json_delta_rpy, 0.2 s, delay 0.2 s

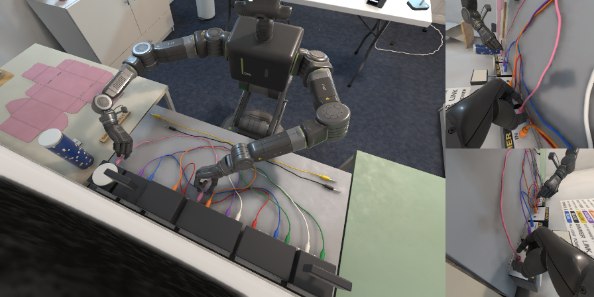R 694 -397 35, 67 0 -74, 0 100 0, 8, tips 15 30 125, 15 63 126, 6 43 71, -10 40 65, -21 39 59. L 694 -5 35, 67 0 -74, 1 100 0, 9, tips 15 -30 124, 16 -64 126, 6 -43 73, -10 -41 64, -21 -39 59. Base. Camera 872 182 789, -44 -22 -87, -40 91 -3

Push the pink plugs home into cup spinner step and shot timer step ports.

{"right": {"position": {"x": 1.5, "y": 0.0, "z": -0.7}, "grip": 0.00, "thumb": {"thumb_x": 0.1, "thumb_y": 2.5, "thumb_z": -0.1}, "index": {"index_x": 1.1, "index_y": -3.7, "index_z": 0.1}}, "left": {"position": {"x": 0.7, "y": 0.0, "z": 0.0}, "grip": 0.00, "thumb": {"thumb_x": 0.1, "thumb_y": -2.0, "thumb_z": 0.0}, "index": {"index_x": 1.0, "index_y": 4.1, "index_z": 0.1}}}
